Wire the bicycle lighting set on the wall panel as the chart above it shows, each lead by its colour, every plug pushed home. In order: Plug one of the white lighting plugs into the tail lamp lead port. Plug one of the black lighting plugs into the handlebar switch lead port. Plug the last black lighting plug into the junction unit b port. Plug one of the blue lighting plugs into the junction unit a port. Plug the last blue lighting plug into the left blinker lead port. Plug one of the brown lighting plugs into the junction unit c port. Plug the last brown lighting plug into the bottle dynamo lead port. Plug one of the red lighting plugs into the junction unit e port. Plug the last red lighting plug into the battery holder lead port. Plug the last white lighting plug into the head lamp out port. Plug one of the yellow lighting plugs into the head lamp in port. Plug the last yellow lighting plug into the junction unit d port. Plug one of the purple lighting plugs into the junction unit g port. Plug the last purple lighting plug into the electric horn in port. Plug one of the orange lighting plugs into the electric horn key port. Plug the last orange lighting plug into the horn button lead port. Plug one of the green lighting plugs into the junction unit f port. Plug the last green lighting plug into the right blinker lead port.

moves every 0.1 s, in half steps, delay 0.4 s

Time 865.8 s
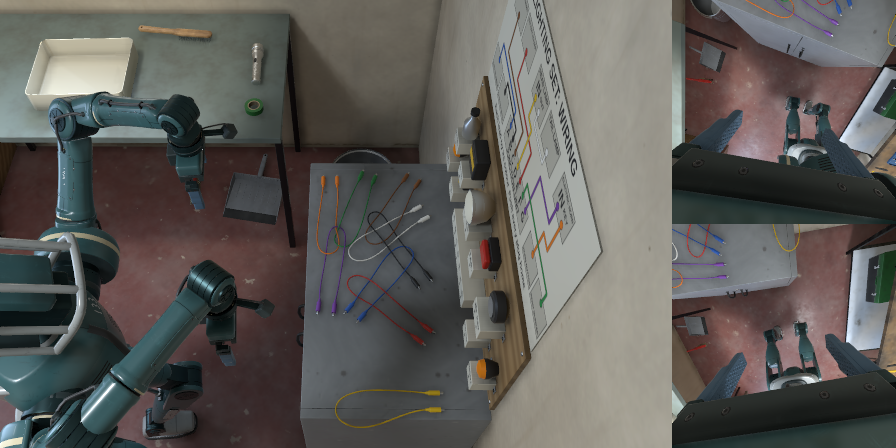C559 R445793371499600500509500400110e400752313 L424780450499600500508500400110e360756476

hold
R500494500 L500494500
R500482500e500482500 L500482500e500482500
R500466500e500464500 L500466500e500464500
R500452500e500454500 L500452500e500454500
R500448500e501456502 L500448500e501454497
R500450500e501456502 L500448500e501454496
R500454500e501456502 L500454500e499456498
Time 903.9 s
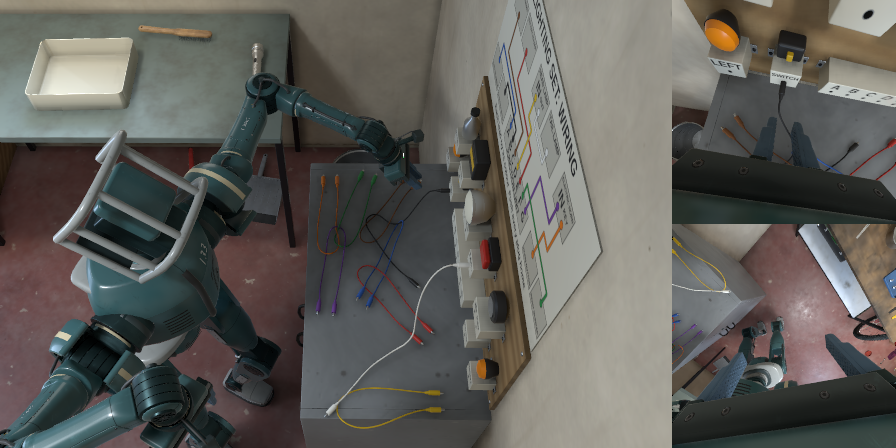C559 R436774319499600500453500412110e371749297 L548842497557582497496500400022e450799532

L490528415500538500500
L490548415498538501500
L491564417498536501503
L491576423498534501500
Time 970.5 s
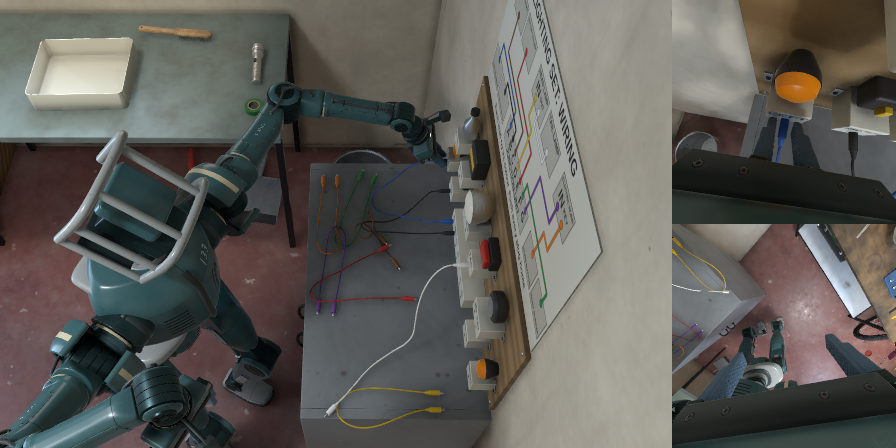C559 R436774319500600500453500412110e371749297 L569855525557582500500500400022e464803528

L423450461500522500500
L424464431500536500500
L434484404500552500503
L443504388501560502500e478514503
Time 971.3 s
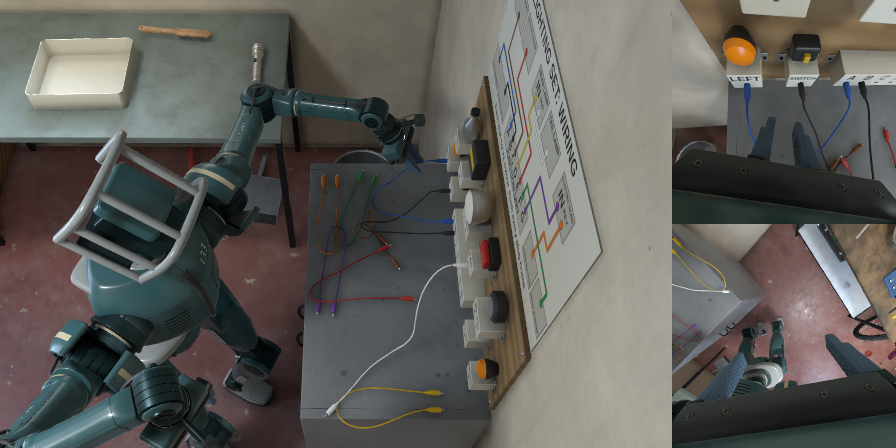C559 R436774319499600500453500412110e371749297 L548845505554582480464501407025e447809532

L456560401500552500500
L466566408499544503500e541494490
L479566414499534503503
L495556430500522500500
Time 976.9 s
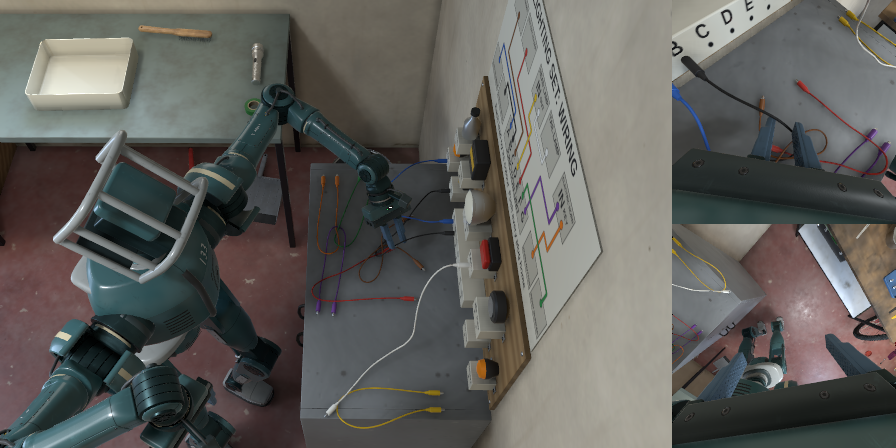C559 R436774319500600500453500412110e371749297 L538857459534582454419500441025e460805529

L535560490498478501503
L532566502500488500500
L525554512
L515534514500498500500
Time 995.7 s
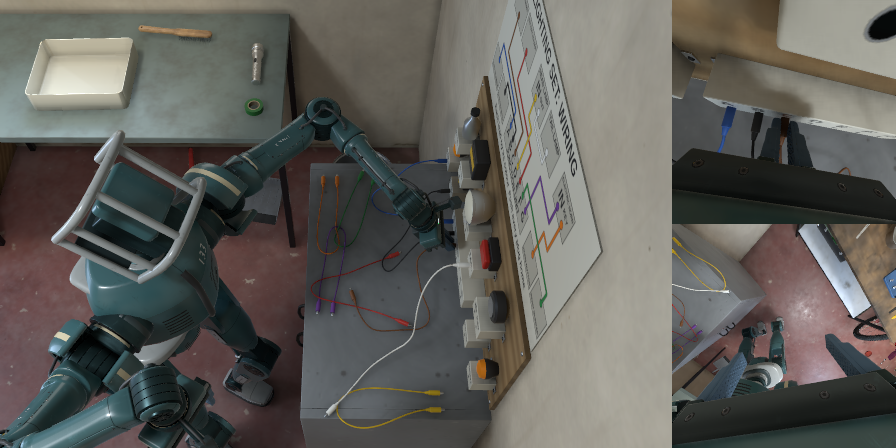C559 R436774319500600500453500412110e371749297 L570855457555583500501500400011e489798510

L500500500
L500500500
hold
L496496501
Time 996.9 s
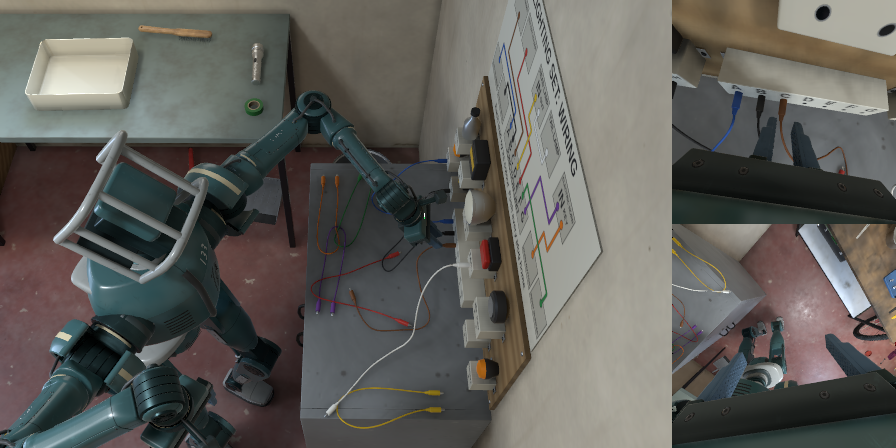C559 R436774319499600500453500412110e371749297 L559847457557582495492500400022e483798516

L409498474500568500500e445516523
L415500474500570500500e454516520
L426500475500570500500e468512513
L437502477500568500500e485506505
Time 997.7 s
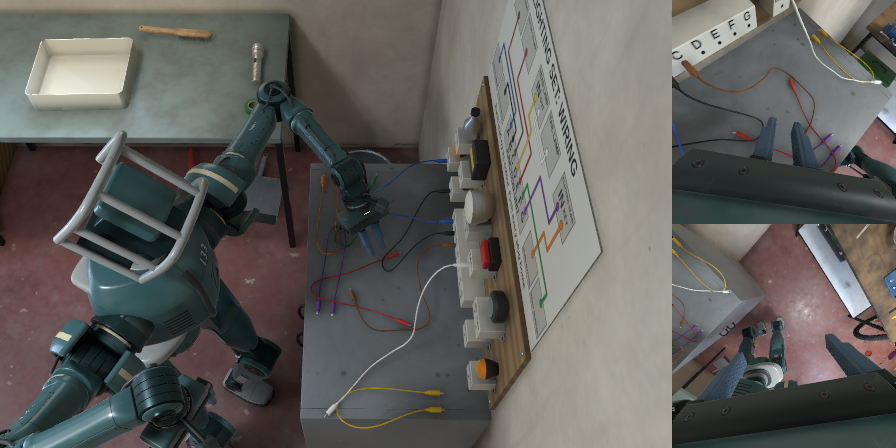C559 R436774319499600500453500412110e371749297 L520843445528582450412500452022e458804530

L454506482500570500500
L454508484502568499500
L452508485502568499500
L453508486500568500500
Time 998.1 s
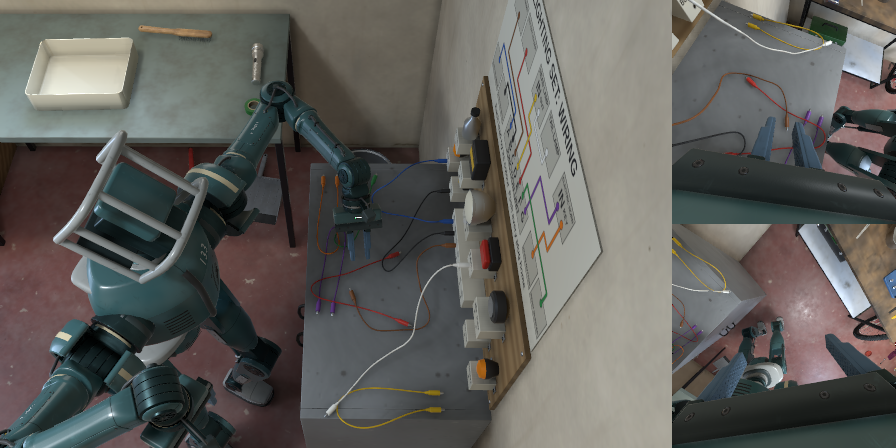C559 R436774319500600500453500412110e371749297 L511844440504582443400500493025e460803529

L456510488500568500500
L456512488500568500500
L456512490500568500500
Re502500499 L459512491500568500500e555484456
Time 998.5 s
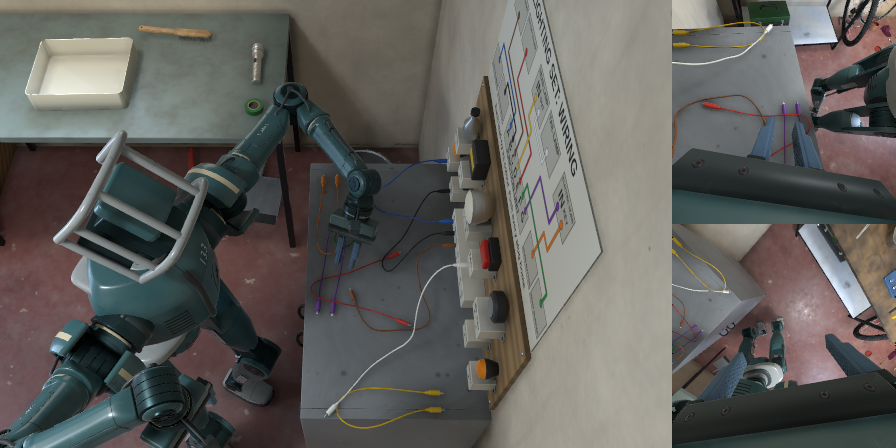C559 R436774319500600500453500412110e371749297 L501845436475582448409500542025e469801525

L465512491500568500500e557482449
L471514491499568498500e557484443
L478516493500568500500
L487516492500568500500
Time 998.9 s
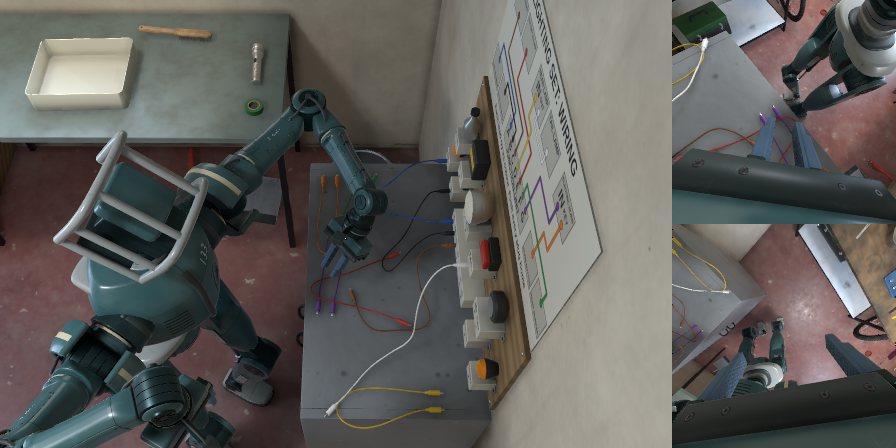C559 R436774319500600500453499412110e371749297 L491848433451582469446500584025e483798516

L497516491500568500500
L505518490499568498500e546494425
L518520490499568498500e541490423
L526520489499568498500
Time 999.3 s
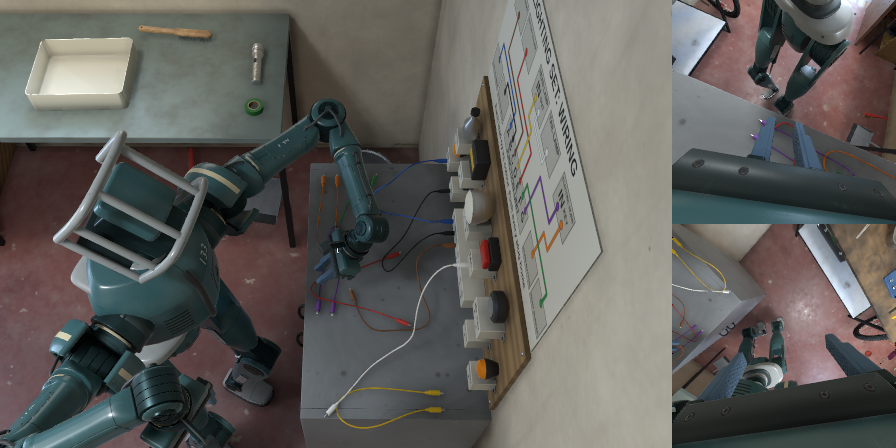C559 R436774319500600500453499412110e371749297 L487851431442581496493500600025e495795503

L536520488499568498500
L544520487500568500500
L555524488500568500500
L561526486499568498503e515500433
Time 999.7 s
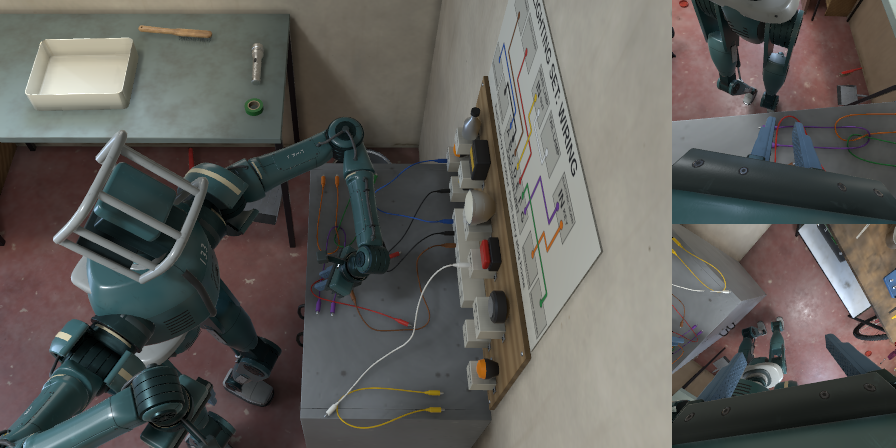C559 R436774319499600500453500412110e371749297 L490855429447582524541500591025e504794487

L561530492499566498500
L558534501499562498500
L539542521499546498500
L518544534499528498500
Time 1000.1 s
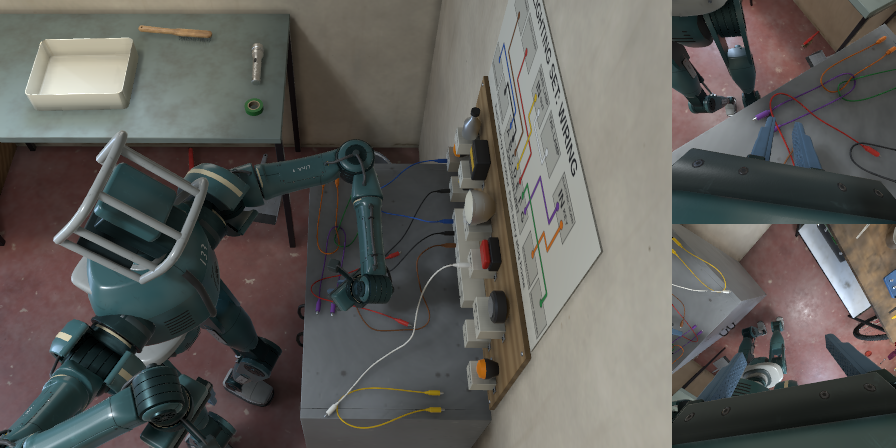C559 R436774319500600500453499412110e371749297 L500860426465582546580501560028e509796472

L503534533498512501500
L498518520498504501500
hold
hold
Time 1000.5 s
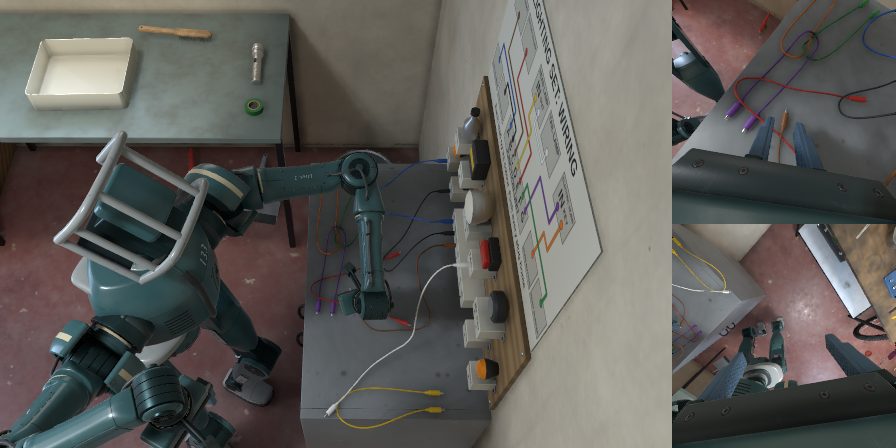C559 R436774319500600500453500412110e371749297 L509868430482582555595500531028e509798469

L500500500
hold
L500502500
L498514501500496500500
L496526501500492500500
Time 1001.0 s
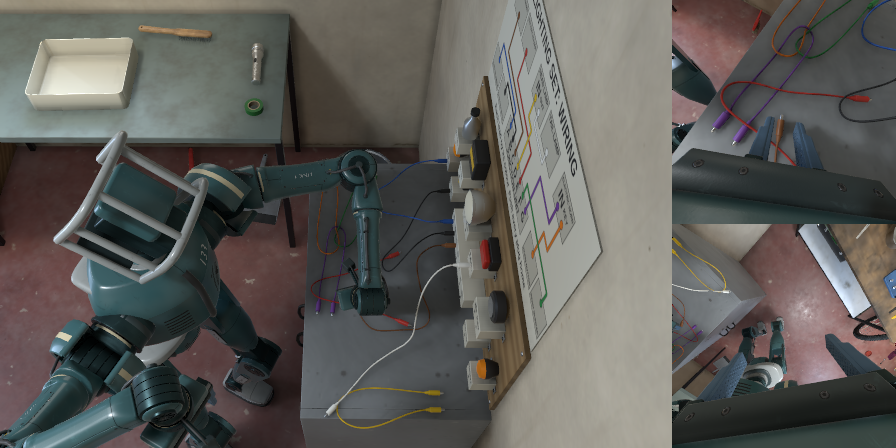C559 R436774319500600500453500412110e371749297 L508870432483582555596500529028e509799472

L496532501
L500532500e501510491
L500526500
L500518500
hold
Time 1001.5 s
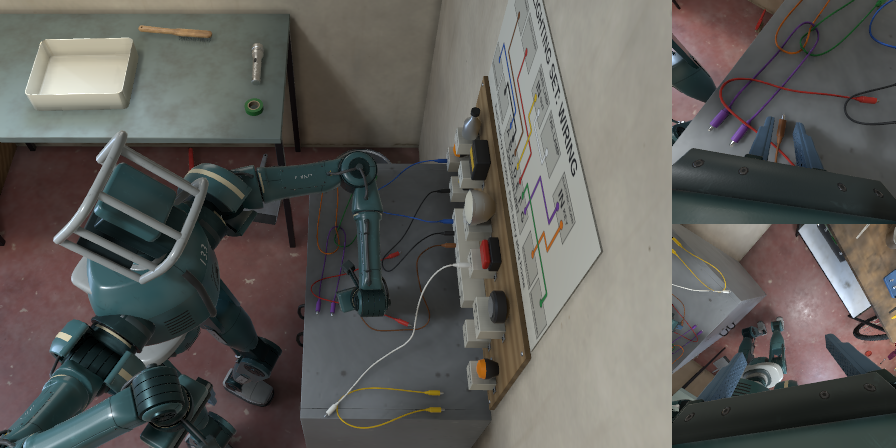C559 R436774319500600500453500412110e371749297 L508875433481582554595500532028e509801471

hold
L500500500500500500472
hold
hold
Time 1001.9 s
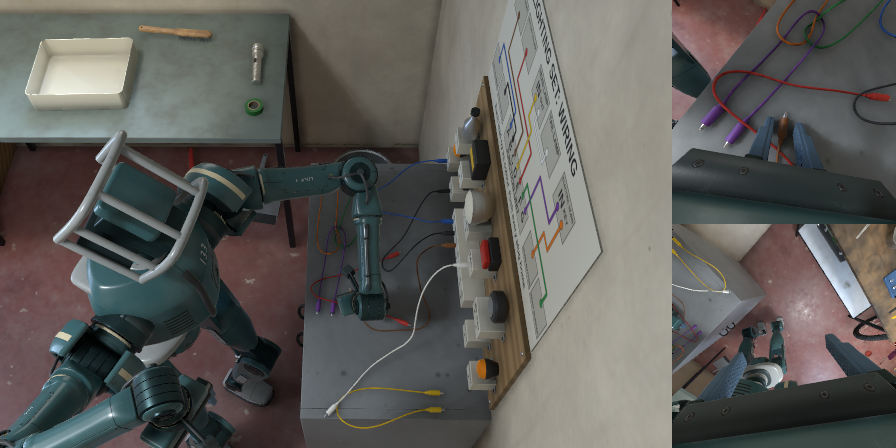C559 R436774319499600500453500412110e371749297 L508879433481582554595500532028e509803470

hold
hold
hold
hold
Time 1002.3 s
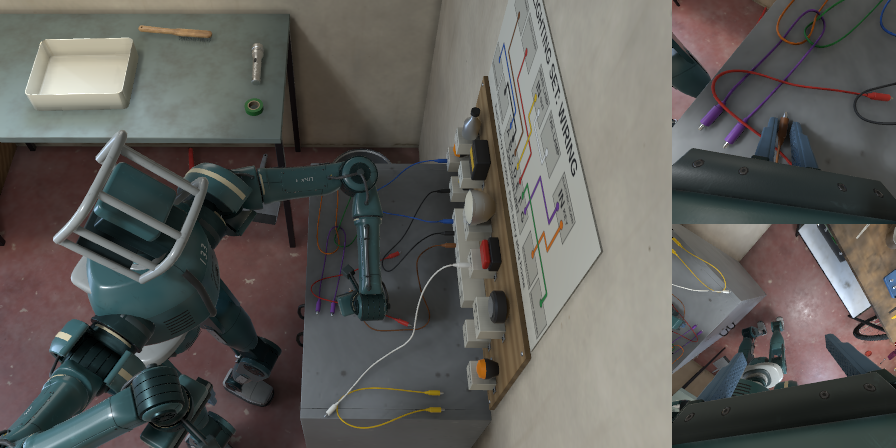C559 R436774319500600500453500412110e371749297 L508879433481582554595500532012e509803470

hold
L500500500500500500510
hold
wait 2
L500502500
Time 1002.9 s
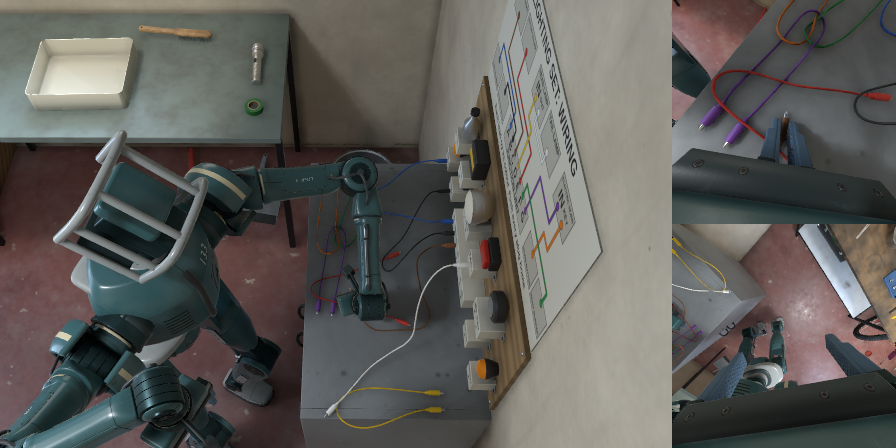C559 R436774319500600500453500412110e371749297 L508879433481582554595500532011e509803470

L500504500
L500506500
L500506500
hold
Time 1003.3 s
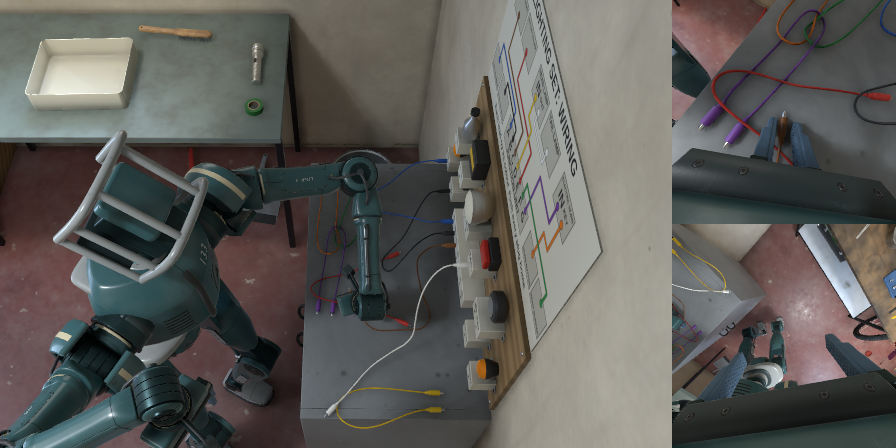C559 R436774319500600500453500412110e371749297 L508879433481582554595500532021e509803470

hold
L500506500500500500479
hold
hold
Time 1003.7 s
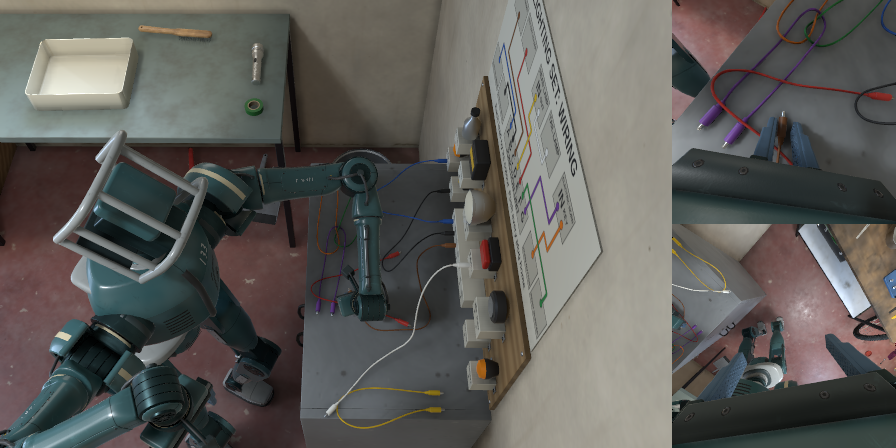C559 R436774319500600500453500412110e371749297 L508879433481582554595500532021e509803470

hold
hold
hold
L500480494498494501500
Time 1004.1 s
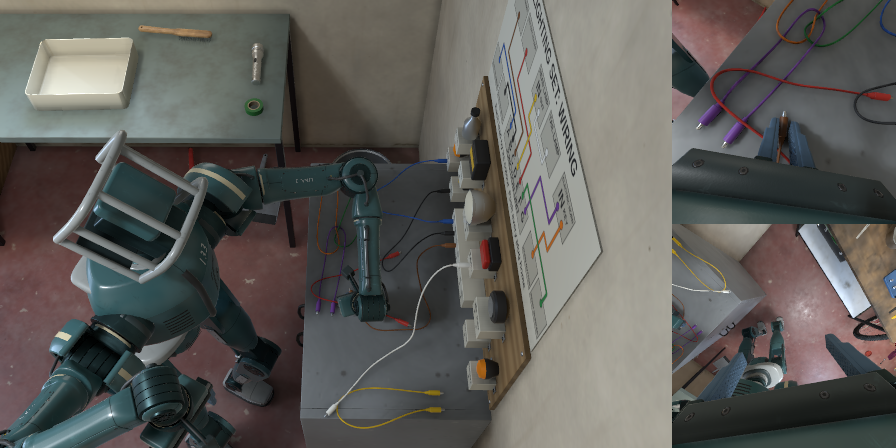C559 R436774319500600500453500412110e371749297 L508879433482582555595500532011e509803470

L502452487498484501500
L504430488500464500500
L502424493503446501500
L498430501501436502500e491470537
L498438505500432500500
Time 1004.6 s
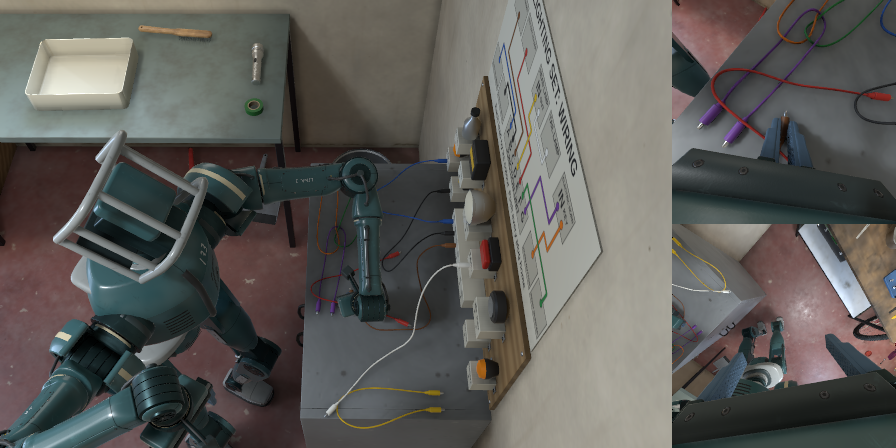C559 R436774319499600500453500412110e371749297 L508876432480582553594500535011e509801471

L498442505500430500500
L499442504501430502500
L499444504501432502500
L501444504501432502500e478480552
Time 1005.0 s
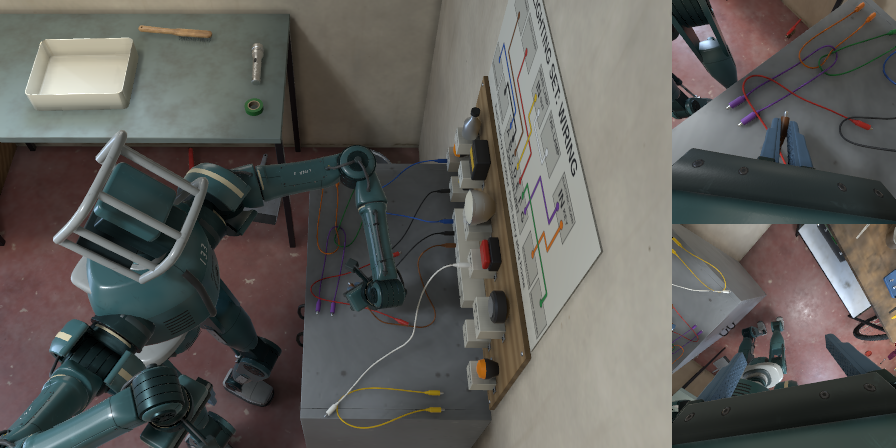C559 R436774319499600500453500412110e371749297 L508862431461582542573500568011e508796478

L501444502501432502500
L503442503500432500500
L504444505500432500500
L509446508500432500500
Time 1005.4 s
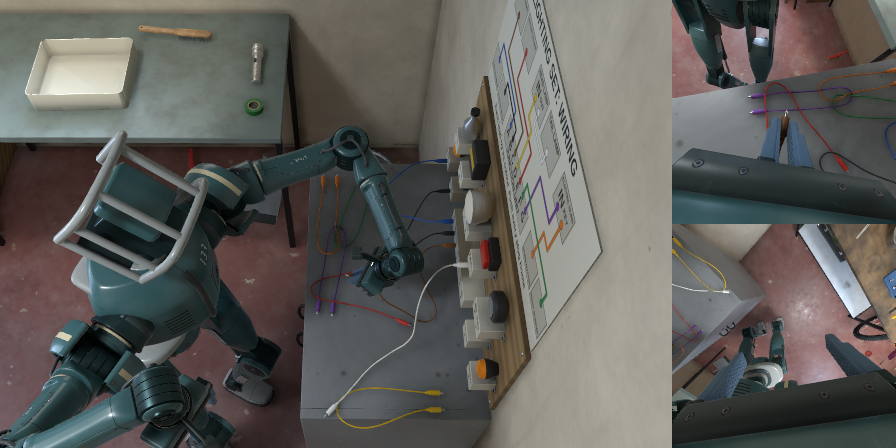C559 R436774319500600500453500412110e371749297 L508850432445582518531500595011e503793489

L511450513501432502500
L517452518501432502500
L519454523500432500500
L522456526500432500500
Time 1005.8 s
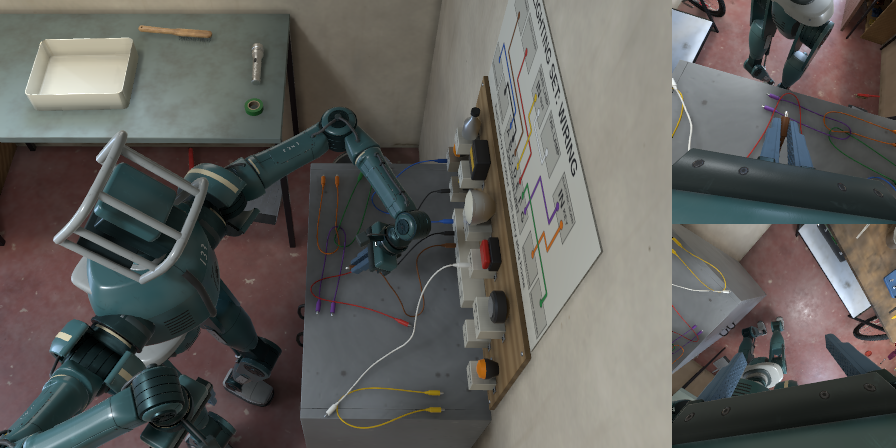C559 R436774319500600500453500412110e371749297 L509839432443582493488500599011e498791498

L522456528500432500500
L524456528500432500500
L524456528500434500500
L526456531500434500500
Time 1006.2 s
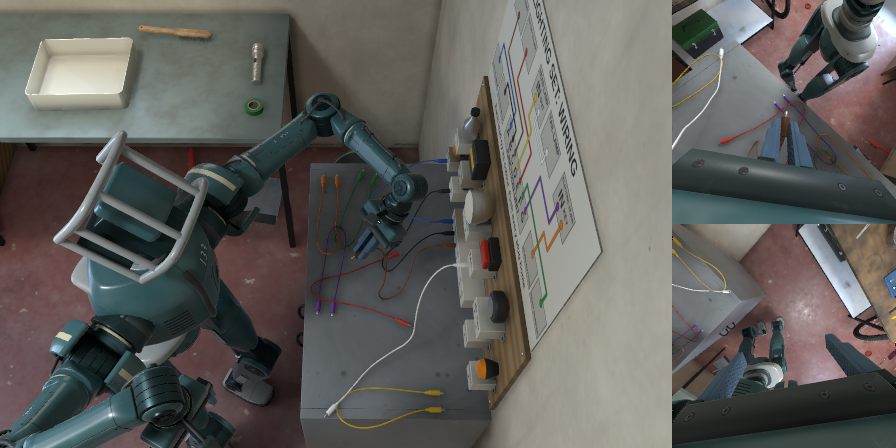C559 R436774319499600500453500412110e371749297 L512828437455582464437500578011e486793513

L526456533500432500500
L526458533500432500500
L526456533500432500500
L527456535498432501500
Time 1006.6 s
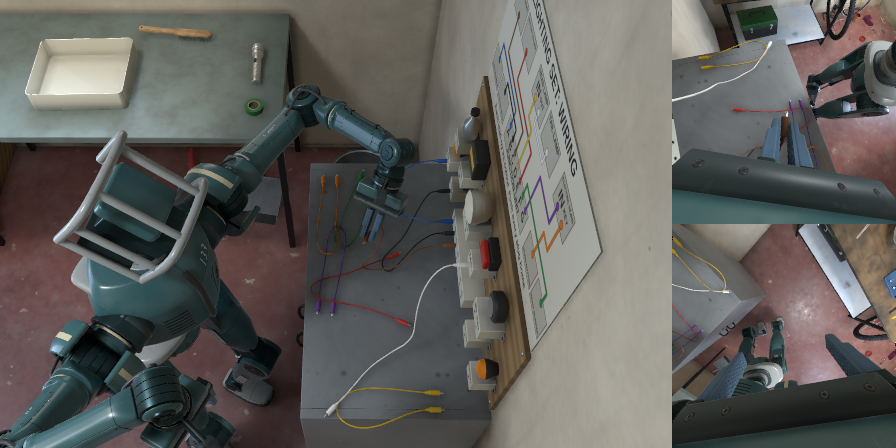C559 R436774319499600500453500412110e371749297 L517818443478582447408500539011e476797521

L526458540498432501500
L528460543500432500500
Re500498500 L529468554500432500500e489514506
L532478563500432500500
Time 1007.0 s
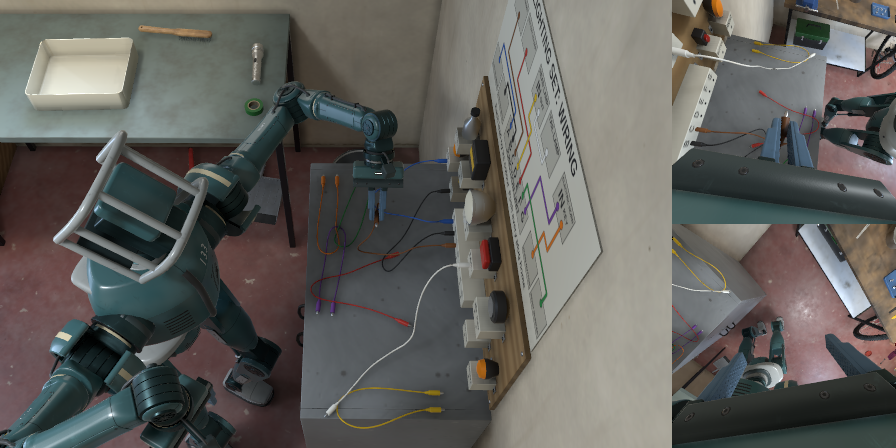C559 R436774319500600500453500412110e371749297 L521811450502582443400500496011e470799525

L534486575499432498500
L535496585500432500500
L535498591500432500500
L537500595500432500500
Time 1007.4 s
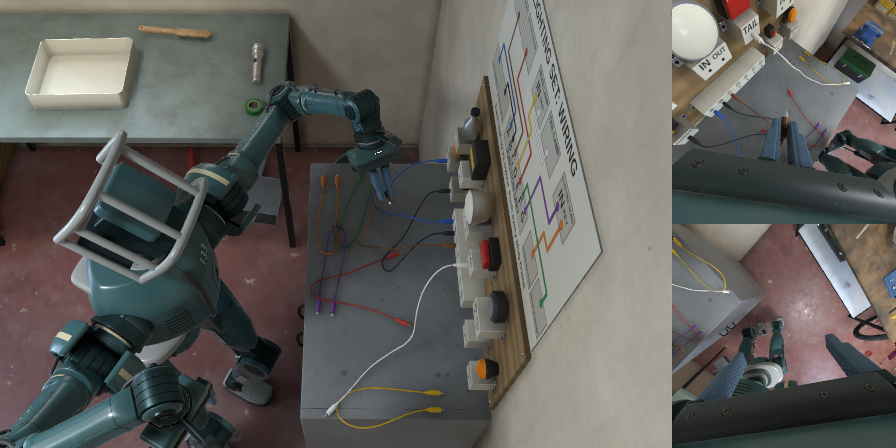C559 R436774319499600500453500412110e371749297 L527803460529582451414500449011e466802527

L537502597500432500500
L541510600500436500500e492508503
L549534600502450499500e487512505
L561558591501466497500e481510506
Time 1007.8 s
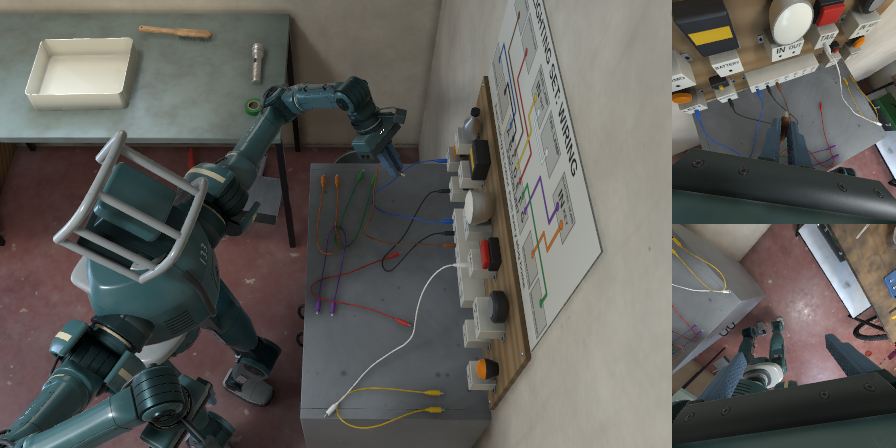C559 R436774319500600500453500412110e371749297 L534801480551582474455499411011e461805529

L572572575500482500500e489504504
L576572554500494500500e502498499
L572558530e517490494
L561542513e523486492
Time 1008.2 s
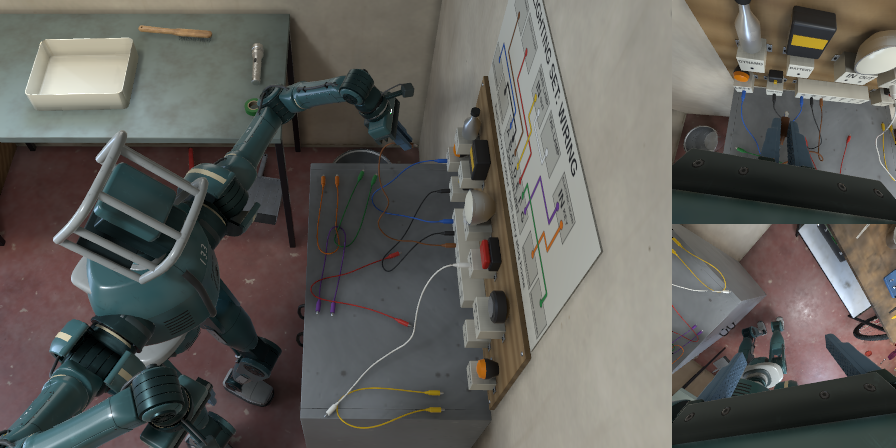C559 R436774319500600500453500412110e371749297 L543806501557582497494500400011e458806529

L543524502e521488493
L525512500e514498493
Le508498497
hold
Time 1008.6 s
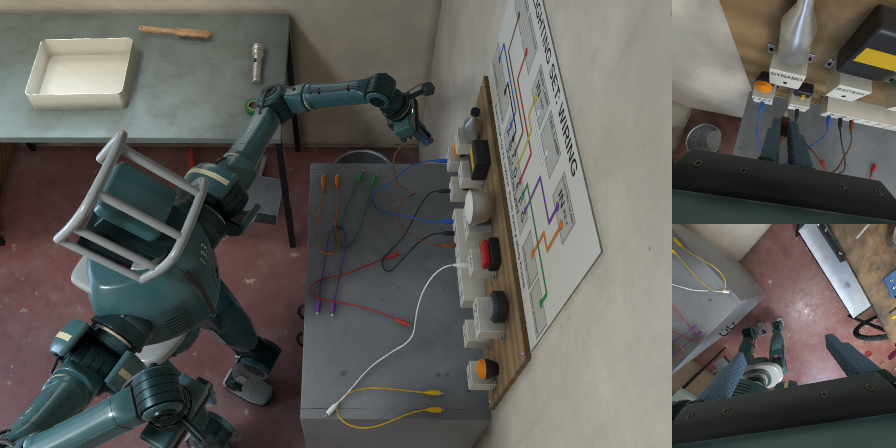C559 R436774319500600500453500412110e371749297 L555818511556583500500500400011e460806529

L499502498500500500500
hold
hold
L511502502
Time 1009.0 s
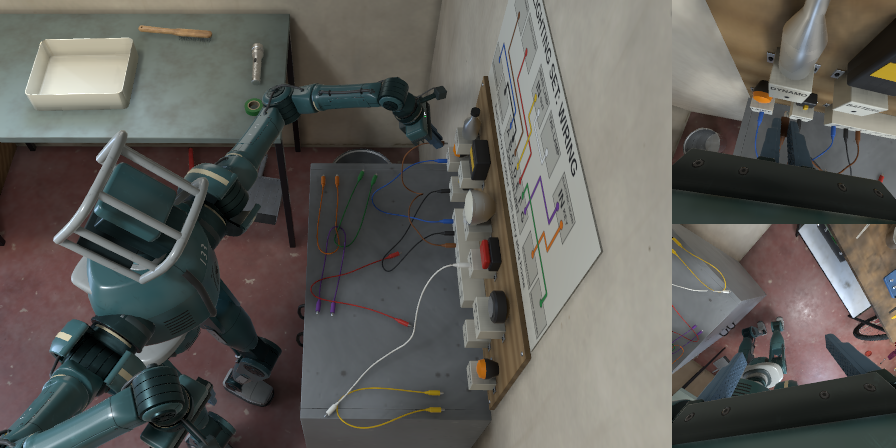C559 R436774319500600500453500412110e371749297 L562822512557582500500500400011e463804528

L520502504
L522502503
L521500499
L521500499
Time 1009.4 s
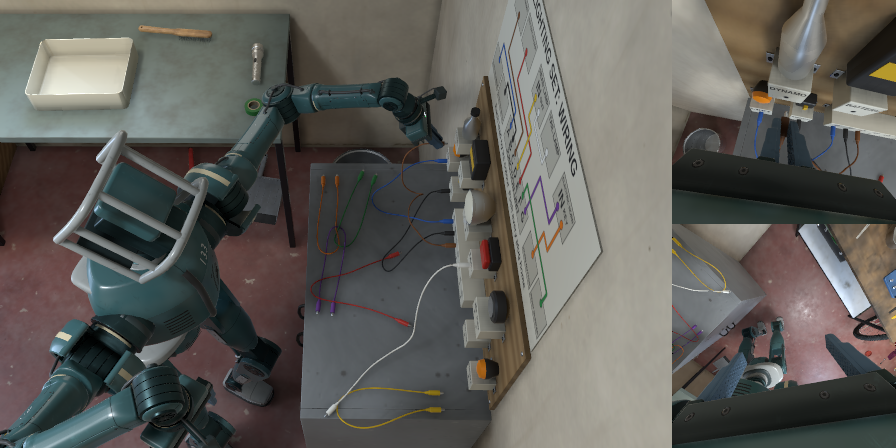C559 R436774319500600500453500412110e371749297 L562822512557582500500500400011e463804528

L523500499
L527500499
L533500497
L529500499
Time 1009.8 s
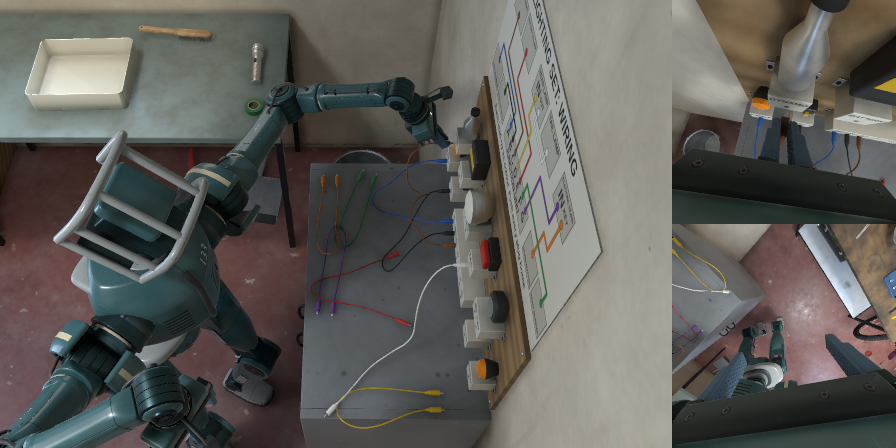C559 R436774319500600500453500412110e371749297 L566822513557582500500500400011e467802526

L520500497
hold
hold
L510500499
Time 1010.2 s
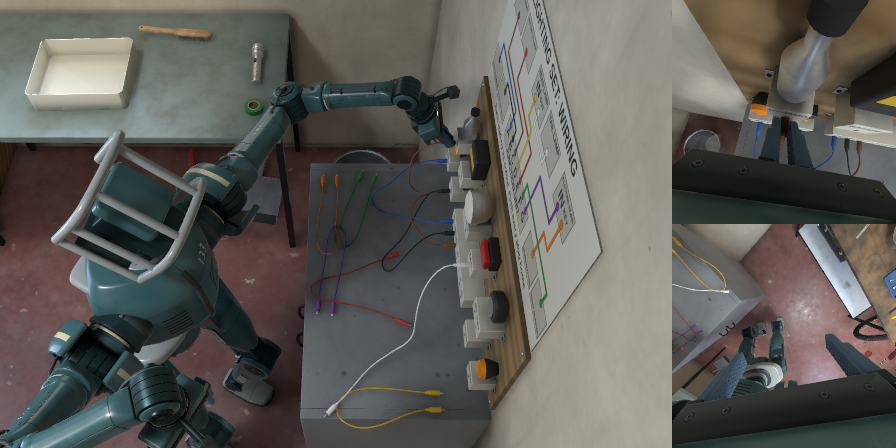C559 R436774319500600500453500412110e371749297 L569822513556583500500500400011e469800525

L504498501500500494511
L503498501
hold
hold
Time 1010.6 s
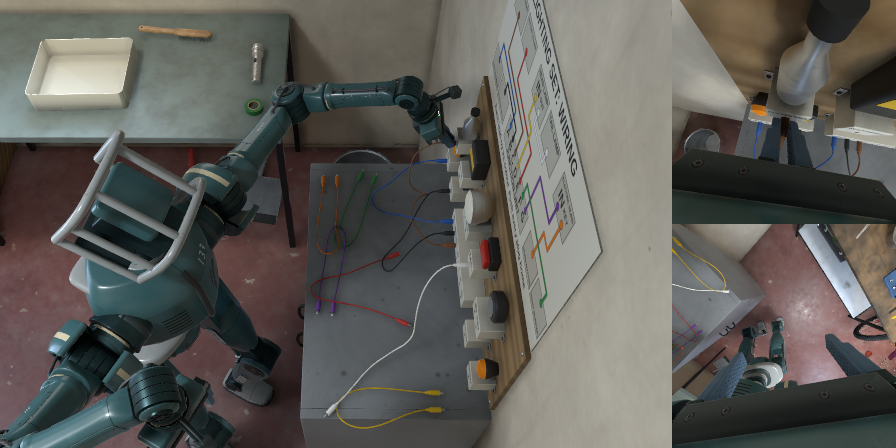C559 R436774319500600500453500412110e371749297 L569822513555583500500500400011e470800525

L496498501
L483484499
L465468497
L442460484500502500500
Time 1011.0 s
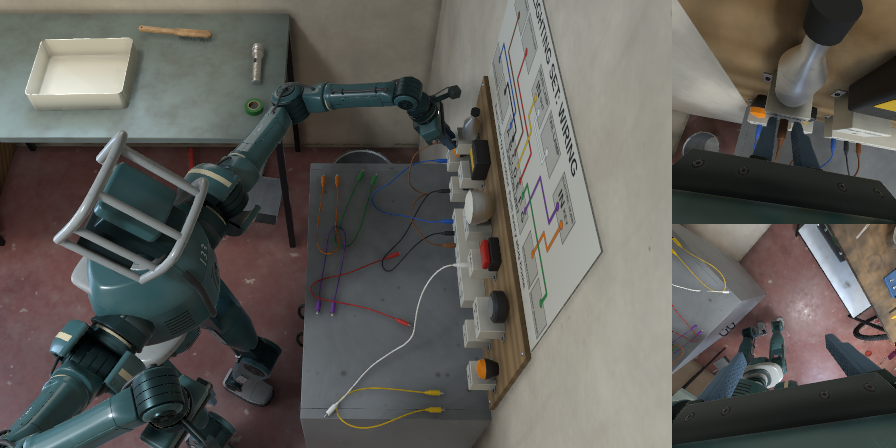C559 R436774319500600500453500412110e371749297 L570822513557582500500500400022e469800525

L426462464500506500500
L433482434500510500500
L447508408500514500500e485514505
L458530394501516502500e496508501
